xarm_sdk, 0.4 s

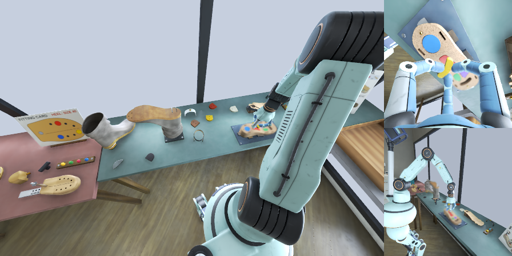R 296 -345 78, 0 1 -100, 28 -96 0, 16, tips 0 -16 133, 13 8 132, -14 8 133. Base. Camera 37 183 717, 51 -21 -84, -38 -93 0
arm.set_servo_cartesian([296.4, -345.1, 77.8, -179.7, -0.1, 16.0])
arm.set_gripper_position(97)
arm.move_thumb(0.0, -16.5, 132.6)
arm.move_index(13.2, 8.2, 132.2)
arm.move_middle(-14.1, 8.3, 132.8)
base.move(0.0, 0.0, 0.0)

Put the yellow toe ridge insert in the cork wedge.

arm.set_servo_cartesian([279.2, -439.9, 56.7, -179.9, -0.3, 4.4])
arm.set_gripper_position(75)
arm.move_thumb(0.0, -15.0, 131.7)
arm.move_index(12.5, 6.6, 131.5)
arm.move_middle(-13.5, 6.5, 132.3)
